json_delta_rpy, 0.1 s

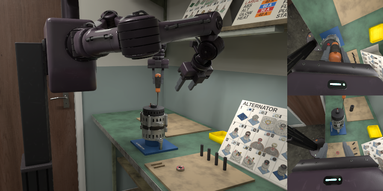R 431 -271 366, 0 71 -71, 100 0 0, 50. L 513 112 344, 0 0 -100, 88 -47 0, 32. Base. Camera -87 -1055 494, 40 90 -17, 91 -40 0

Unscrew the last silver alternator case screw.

{"left": {"position": {"x": 0.1, "y": 0.0, "z": 0.0}, "rotation": {"roll": -0.2, "pitch": 0.3, "yaw": 12.2}, "grip": 0.21}}
